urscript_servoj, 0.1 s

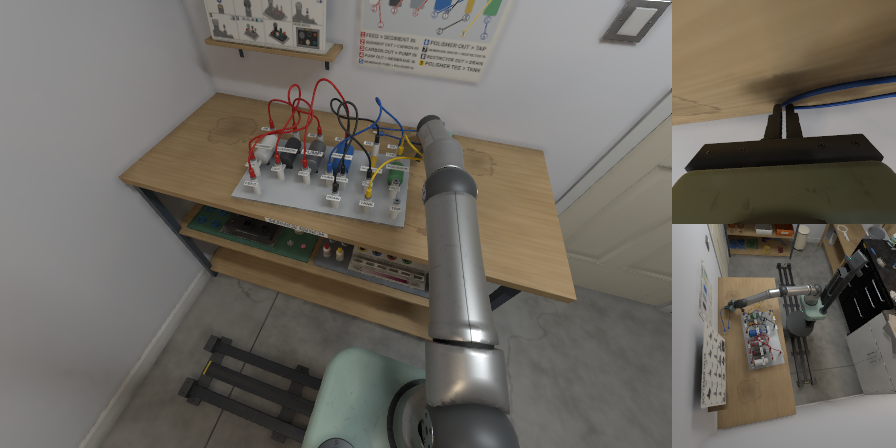R joints -13 73 -8 37 -32 27 -128, 923 84 816, 75 -20 -63, 26 97 0, 5. Torso joints 419. Base. Camera 3 173 1421, 56 19 -80, 32 -95 0
servoj([-0.2229, 1.2765, -0.1463, 0.6468, -0.5633, 0.4710, -2.2306])
rq_move(243)
set_torso([0.419])
set_base([0.000, 0.000, 0.0000])

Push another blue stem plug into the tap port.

servoj([-0.2490, 1.1730, -0.2144, 0.8023, -0.5766, 0.4506, -2.1372])
rq_move(255)
